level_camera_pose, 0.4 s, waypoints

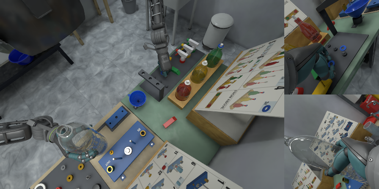R -226 471 49, 96 -9 26, 27 7 -96, 74, tips 12 3 124, 21 92 125, 4 92 125, -13 94 121. L 63 711 463, -1 100 0, -35 0 94, 10, tips 17 -29 107, 18 -64 108, 7 -44 66, -10 -41 58. Base. Camera 710, -8 91 41, 100 9 0
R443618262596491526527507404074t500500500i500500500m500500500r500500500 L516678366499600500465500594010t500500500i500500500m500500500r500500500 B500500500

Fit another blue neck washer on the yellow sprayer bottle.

R443618262596490526527506404060t502523499i501486500m501493500r501497500 L517667365500600500465500594000t500496498i500505498m500499498r500500499 B500501500
